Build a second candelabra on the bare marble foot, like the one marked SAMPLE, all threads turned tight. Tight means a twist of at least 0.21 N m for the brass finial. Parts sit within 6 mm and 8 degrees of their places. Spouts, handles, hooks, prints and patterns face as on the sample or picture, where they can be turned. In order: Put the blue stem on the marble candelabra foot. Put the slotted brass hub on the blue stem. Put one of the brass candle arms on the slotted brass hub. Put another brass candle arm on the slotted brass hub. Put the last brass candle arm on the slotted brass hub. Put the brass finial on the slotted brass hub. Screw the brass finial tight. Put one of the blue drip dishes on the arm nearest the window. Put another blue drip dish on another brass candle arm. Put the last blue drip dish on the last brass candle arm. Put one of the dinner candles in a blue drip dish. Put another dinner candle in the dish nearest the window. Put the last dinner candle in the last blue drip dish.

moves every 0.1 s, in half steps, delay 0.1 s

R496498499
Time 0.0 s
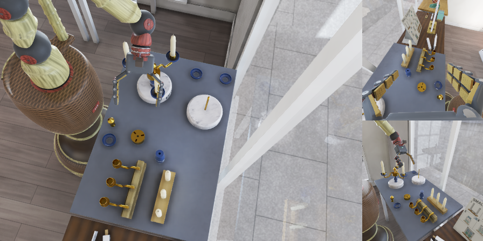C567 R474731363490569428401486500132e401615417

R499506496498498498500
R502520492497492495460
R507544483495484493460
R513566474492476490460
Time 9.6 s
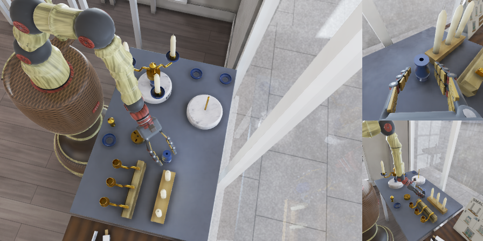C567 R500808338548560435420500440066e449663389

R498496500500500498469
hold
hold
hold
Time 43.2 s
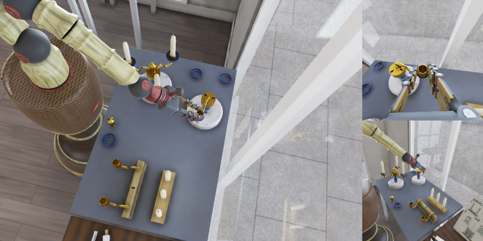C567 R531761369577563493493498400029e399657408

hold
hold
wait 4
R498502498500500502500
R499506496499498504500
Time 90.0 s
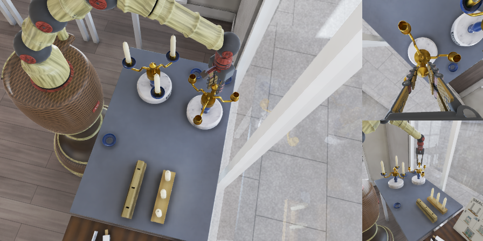C567 R551760399500600500440500580028e454646409

hold
R494494497
hold
hold
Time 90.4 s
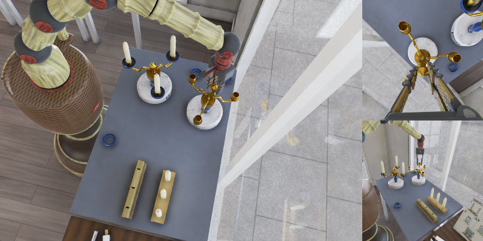C567 R551760399500600500440500580028e454646409

hold
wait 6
R494496497
R491496496
R487496493
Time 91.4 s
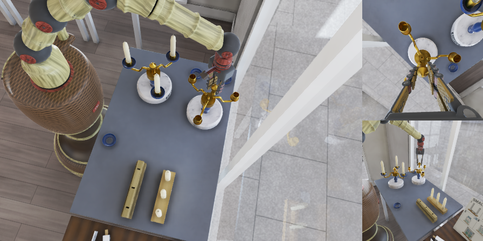C567 R551760398500600500440500580028e454646409

R487496493
R487498493
R489500494
R489500494
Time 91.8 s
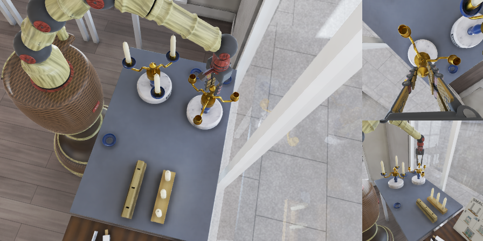C567 R548761397500600500440500580028e453645409

R489498494
R489500494
R491502494
R491504496
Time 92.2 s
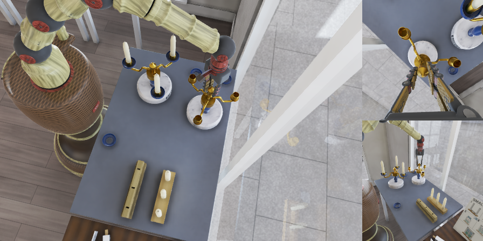C567 R547761396500600500440500580028e452645408

R493506496
R494506497
R496506499
R498506500
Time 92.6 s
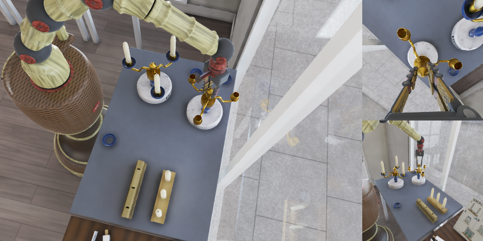C567 R546763396500600500440500580028e452645408

R498506500
R496508499
R496506499
hold
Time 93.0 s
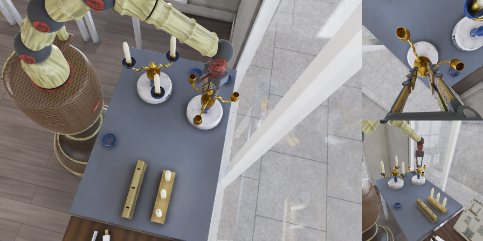C567 R546766396500600500440500580028e453646408

R496494499
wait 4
R498494502
hold
R498494502500532500500
R498494502500578500500
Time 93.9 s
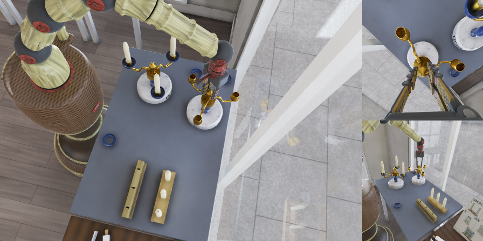C567 R546766395500600500440500580028e453646408

R498494502500610500500
R498496502502618500500
R498496502502620498500
R498496502502620498500
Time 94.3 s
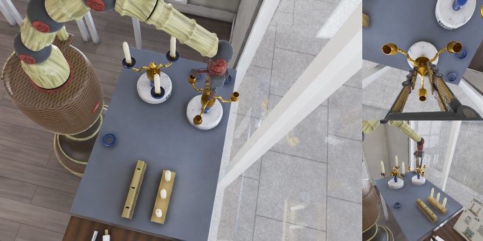C567 R546766395500600500500500600028e453646408

R498496502502598498500
R498494502502568498500
R498494502502548498500
R498494502502542498500
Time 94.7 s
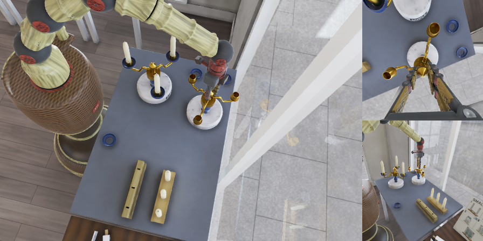C567 R546766395500600499562501578028e453646408

R498494502502540498500
R497494504502540498500
R497494504502540498500
R497494504502540498500
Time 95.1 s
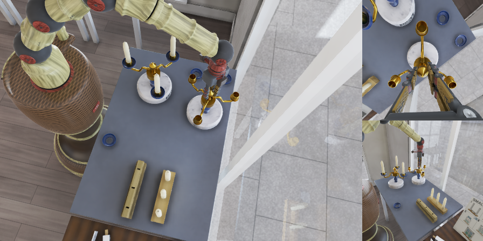C567 R546766395500600499582501558028e453646408

R498494502502540498500
R498494502502540498500
R498494502502540498500
R498494502502540498500
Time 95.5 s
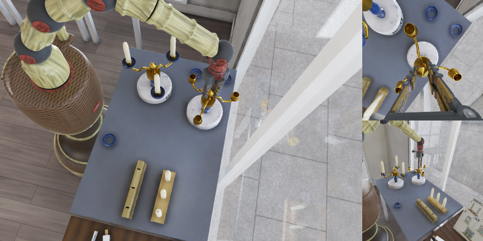C567 R546766395499600499594501533028e453647408

R497494504503540496500
R499494504503540496500
R496496499500488500500
hold
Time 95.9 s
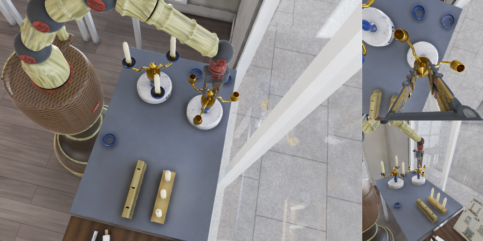C567 R546766395499600500600501506028e453647408

hold
hold
hold
R496496499500512500500
R496496499500526500500
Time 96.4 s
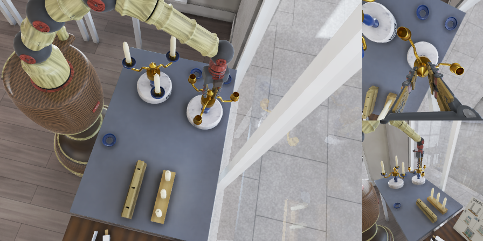C567 R546766395499600499598501518028e453647408

R496498499500534500500
R496498499500532500500
R496498499500520500500
hold
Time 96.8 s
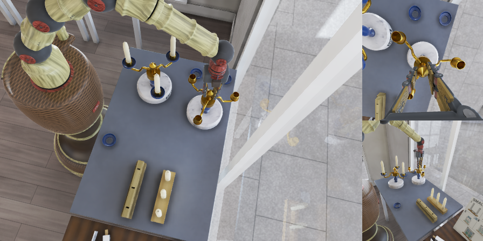C567 R546766395499600500600501499028e454647408

hold
R496498499500512500500
R496498499500524500500
R496500499500530500500
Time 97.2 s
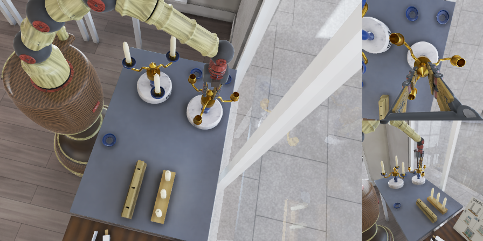C567 R546766395499600500600501493028e454647408

R496500499500528500500
R496500499500518500500
hold
hold
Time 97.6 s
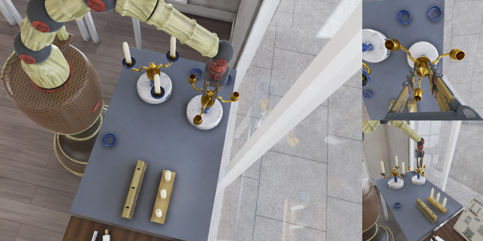C567 R546766395499600500597501475028e454647408

R496500499500512500500
R496500499500522500500
R496500499500528500500
R496500499500528500500
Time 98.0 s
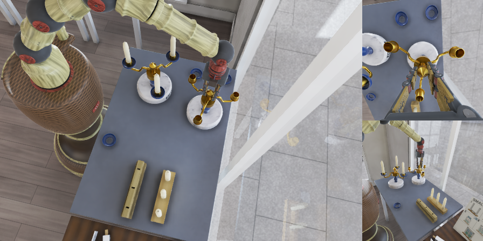C567 R546766395499600500594501467028e454647408

R496500499500518500500
hold
hold
R496500499500512500500
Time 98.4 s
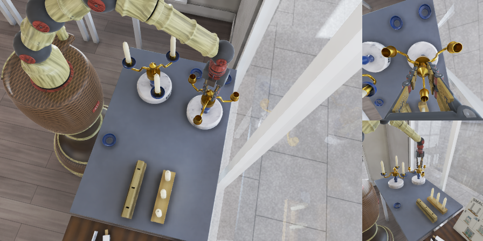C567 R546766395499600500589501455028e454647408

R496500499500524498500
R496500499500530498500
R496500499498528500500
R496500499498518500500
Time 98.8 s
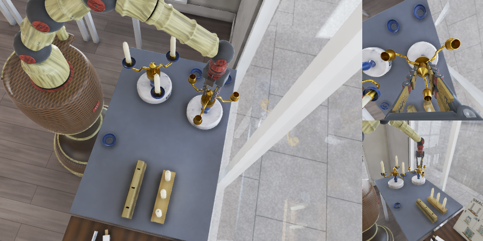C567 R546766395499600500583501444028e454647408

hold
hold
R496500497500512498500
R496500499500524498500
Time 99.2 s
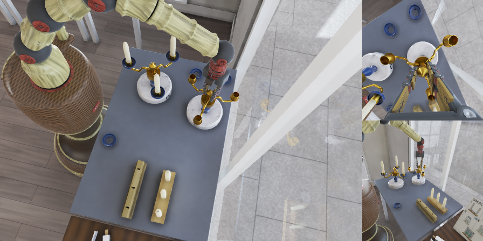C567 R546766395499600500578501437028e454647408

R498500500498530498500
R498500500498528498500
hold
R498498498498506498500
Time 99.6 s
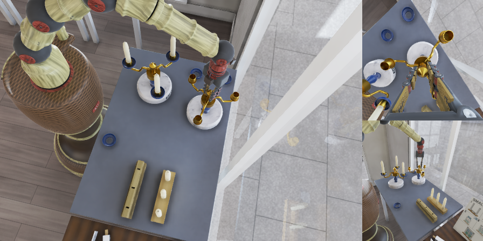C567 R546766395499600500565501424028e454647408

hold
hold
R496498497498512498500
R496498497498522498500
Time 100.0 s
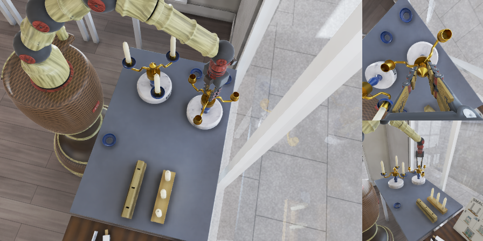C567 R546766395499600500563501422028e454647408

R498498498498528498500
R498498500498526498500
R498498498498518498500
hold
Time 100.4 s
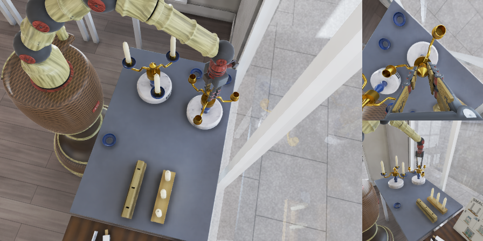C567 R546766395499600500548501412028e454647408

hold
R496498497498512498500
R496498497498524498500
R498498498498530498500
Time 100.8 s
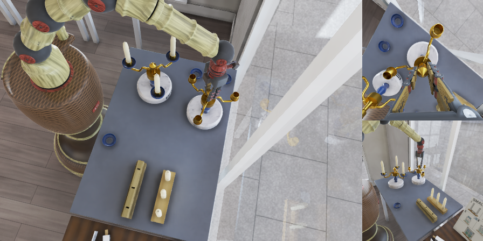C567 R546766395499600500542500409028e454647408

R498498498498528498500
R498498498498518498500
R496498497498508498500
hold
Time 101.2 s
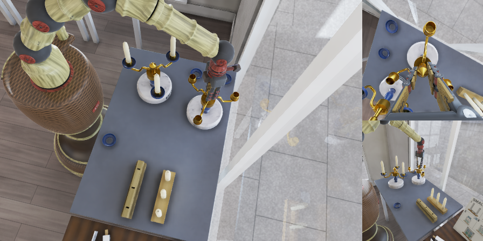C567 R546766395499600500527500404028e454647408

hold
R496498497498500500510
R498498498498500500508
hold
R496496497498492498500
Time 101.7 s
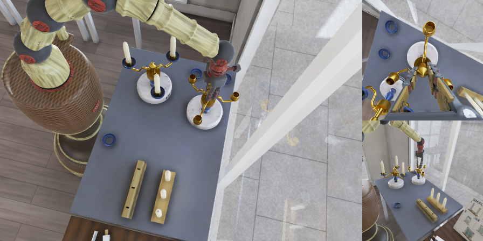C567 R546766395498600500526500403028e454647408

R496496497498454498500
R496496497498414500500
R498496498498390500500
R498496500500384500500
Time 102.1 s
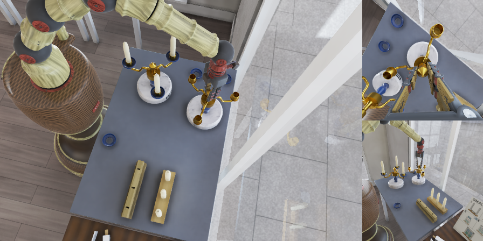C567 R546766395499600500552500415030e454647408

R496494499500384500500
R496496499500384500500
R496496499500384500500
R498496500500384500500
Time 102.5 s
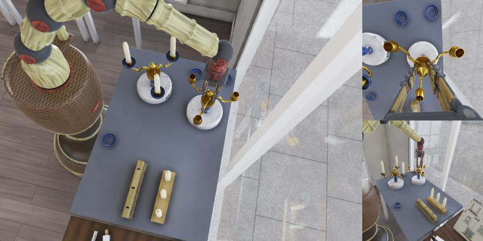C567 R546766395499600499598501479036e453647408

R498496500500386502500
R498496500500386502500
R496496499500384502500
R496496497500384500500
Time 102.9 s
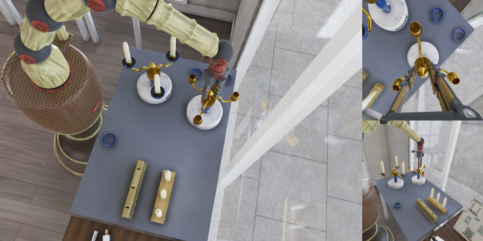C567 R546766395499600499583501556036e454647408

R496496499500386500500
R496496499502386500500
R498496500500384502500
R498496498500384502500
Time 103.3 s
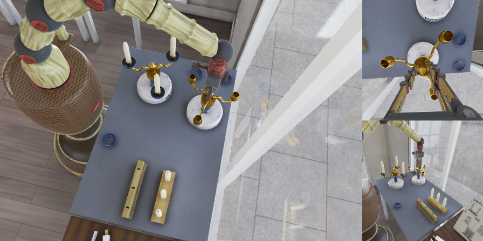C567 R546766395500600499517501599036e453647408

R498498500500384502500
R496496499500386500500
R496496499500386500500
R496496499500386500500
